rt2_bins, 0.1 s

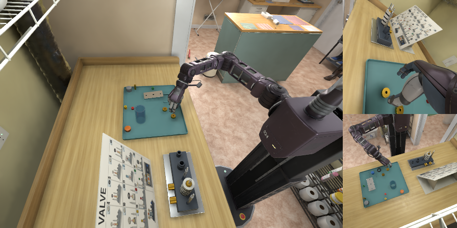R 480 -282 93, 0 0 -100, 67 74 0, 53, tips 12 6 105, 20 72 106, 6 72 105, -9 34 56, -18 33 50. Base. Camera 656 282 723, -17 -63 -76, -98 16 9

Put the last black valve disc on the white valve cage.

0 124 112 121 128 128 128 88 128 128 128 128 128 128 128 128 128 128 128 128 128 128 128 128 128 128
